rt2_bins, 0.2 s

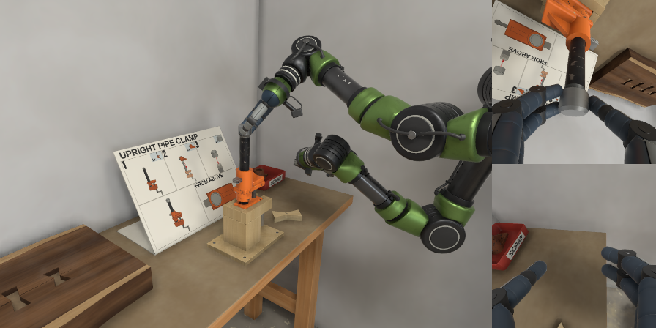R 473 -463 160, -27 -80 -53, -95 32 -1, 66, tips 0 -42 146, 12 41 147, -12 41 147. L 689 -243 340, 61 -7 -79, 12 99 0, 28, tips 0 23 145, 12 -22 146, -12 -21 146. Base. Camera 611 558 528, 9 -94 -33, -100 -10 1

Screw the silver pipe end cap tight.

0 128 128 128 128 128 128 121 128 128 128 128 128 128 128 128 128 128 129 128 127 128 80 230 128 125 127 128 130 127 128 130 128 128 128 128
